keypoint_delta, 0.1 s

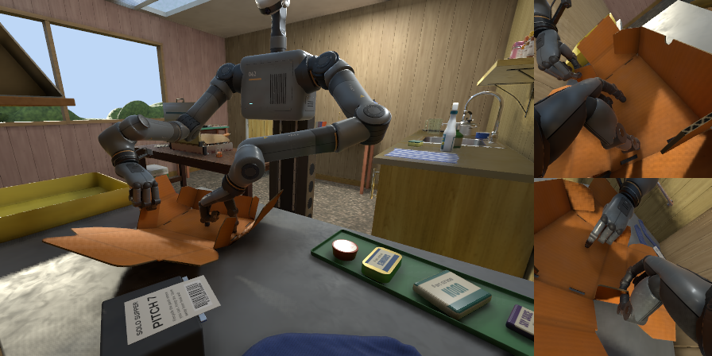R -332 271 618, -1 99 -13, 81 -7 -59, 0, tips 16 37 107, 24 50 110, 6 44 67, -13 41 59. L -137 322 631, -1 100 1, 95 1 -32, 51, tips 17 1 123, 28 -90 125, 6 -44 74, -13 -41 65. Base. Camera 339, 0 27 96, 100 -1 0

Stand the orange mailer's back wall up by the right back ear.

R508501522495500493501498486t504514492i499484487m500500497r500501497 L504519499495500501504500497t500498501i500499500m500500499r500500500 B500500500
